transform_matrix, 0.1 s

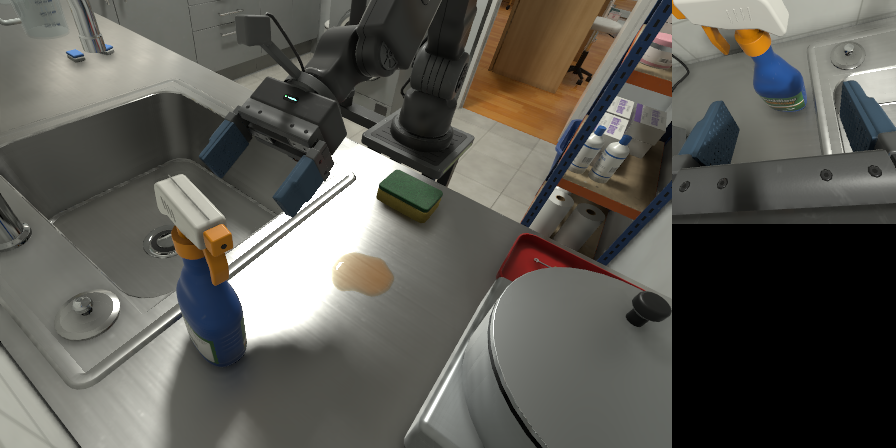R 503 17 1081, 89 4 -46, 2 -100 -6, 94. Camera 709 251 1326, -61 -37 -70, -60 79 10
matrix: 0.461 0.017 0.887 0.503 -0.050 -0.998 0.045 0.017 0.886 -0.065 -0.459 1.081; gripper: 0.094

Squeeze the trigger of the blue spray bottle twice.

matrix: 0.321 -0.037 0.946 0.512 -0.047 -0.999 -0.023 0.032 0.946 -0.037 -0.322 1.075
